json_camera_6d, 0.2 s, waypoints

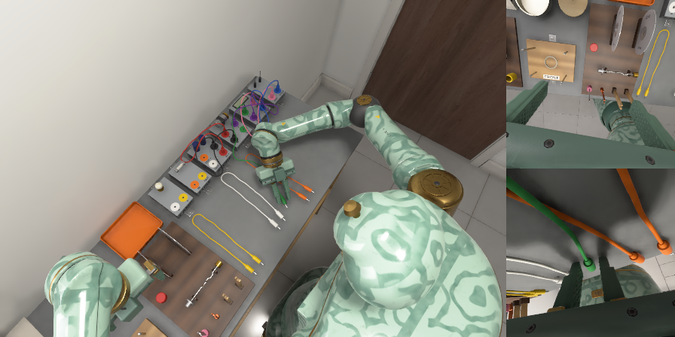R 96 94 1027, 28 90 34, 92 -35 18, 24. L -225 250 612, -1 45 89, 67 -66 34, 110. Base. Camera 974, 0 -45 -89
{"right": {"position": [0.096, 0.094, 1.027], "rotation": [-0.280, -0.261, 0.924, 0.919, -0.350, 0.180], "gripper": 0.024}, "left": {"position": [-0.225, 0.250, 0.612], "rotation": [-0.744, -0.599, 0.298, 0.668, -0.662, 0.339], "gripper": 0.110}, "base": [0.000, 0.000, 0.000]}

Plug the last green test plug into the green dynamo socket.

{"right": {"position": [0.095, 0.095, 1.029], "rotation": [-0.275, -0.267, 0.924, 0.920, -0.353, 0.172], "gripper": 0.000}, "left": {"position": [-0.226, 0.250, 0.612], "rotation": [-0.744, -0.598, 0.298, 0.668, -0.662, 0.339], "gripper": 0.110}, "base": [0.000, 0.000, 0.000]}
